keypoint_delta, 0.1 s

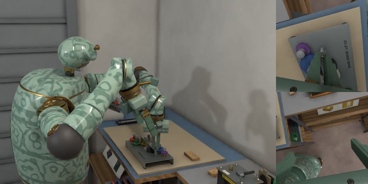R 29 364 1001, 39 91 14, 35 0 -94, 110. L 82 585 1348, 0 100 1, -99 0 13, 8. Base. Camera 680, 0 24 97, 100 0 0

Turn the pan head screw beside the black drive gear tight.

R500500500 L499500501513501505490501489 B500500500
